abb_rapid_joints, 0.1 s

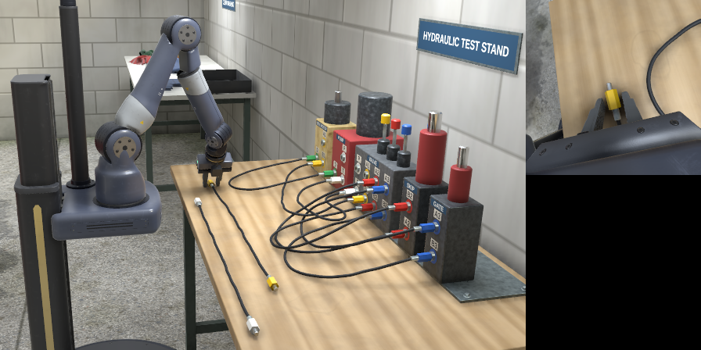R joints -16 38 116 61 34 -130, 362 200 15, -2 50 -87, 100 5 0, 33. Torso joints 515. Base. Camera 45 -1804 694, 23 92 -30, 97 -23 2
MoveAbsJ [-16.2,38.0,116.2,60.5,33.7,-130.5], vmax, fine, tool0;
g_MoveTo 33.2;
Set_torso [514.8];
Set_base [0.0,0.0,0.0];

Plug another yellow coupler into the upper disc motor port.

MoveAbsJ [-16.3,38.1,116.2,60.7,33.6,-130.5], vmax, fine, tool0;
g_MoveTo 0.2;
Set_base [-0.1,-0.1,0.0];
